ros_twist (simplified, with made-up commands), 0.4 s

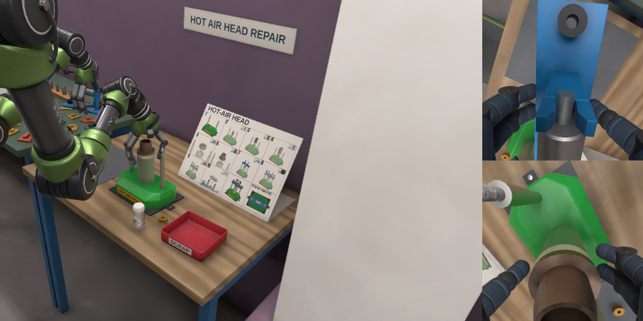R 524 7 143, 0 0 -100, -91 42 0, 68, tips 0 -43 145, 12 42 147, -12 42 147. L 501 274 242, 0 0 -100, 94 35 0, 47, tips 0 32 145, 12 -32 147, -12 -33 146. Base. Camera -155 -822 706, 73 50 -46, 60 -79 10

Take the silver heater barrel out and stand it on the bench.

right_twist: {linear: {x: 0.000, y: 0.000, z: 0.000}, angular: {x: 0.00, y: 0.00, z: 0.00}}
right_gripper: {position: 0.047}
right_thumb: {thumb_x: 0.000, thumb_y: 0.030, thumb_z: 0.000}
right_index: {index_x: 0.000, index_y: -0.031, index_z: 0.000}
right_middle: {middle_x: 0.000, middle_y: -0.031, middle_z: 0.000}
left_twist: {linear: {x: 0.000, y: 0.000, z: 0.000}, angular: {x: 0.00, y: 0.00, z: 0.00}}
left_gripper: {position: 0.032}
left_thumb: {thumb_x: 0.000, thumb_y: 0.000, thumb_z: 0.000}
left_index: {index_x: 0.000, index_y: -0.003, index_z: 0.000}
left_middle: {middle_x: 0.000, middle_y: -0.006, middle_z: 0.001}
cmd_vel: {linear: {x: 0.000, y: 0.000}, angular: {z: 0.000}}
